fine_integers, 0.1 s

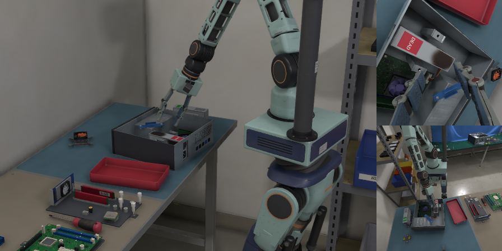R 495 48 152, 37 21 -90, 51 77 39, 58. Base. Camera -775 1574 945, 56 -73 -38, -79 -61 0
49510,4758,15194,8626,26716,4695,5768,0,0,0

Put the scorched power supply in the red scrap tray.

46776,5679,14594,3766,27814,2501,5768,-6,3,0
